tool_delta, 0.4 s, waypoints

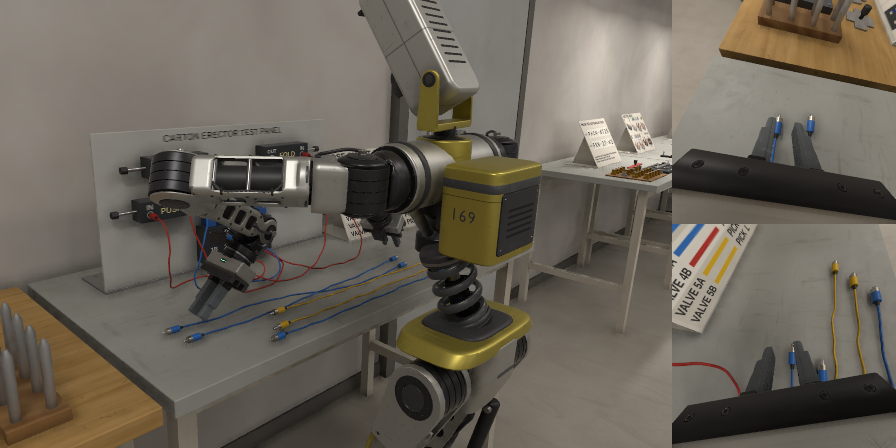R 168 465 1504, 32 71 63, 89 0 -46, 27. L -261 468 1016, -51 70 -50, -69 1 72, 24. Base. Camera 526, 1 27 96, 100 -2 0

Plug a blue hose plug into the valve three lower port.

R495507508499500501500 L504494513503500495500 B500500500
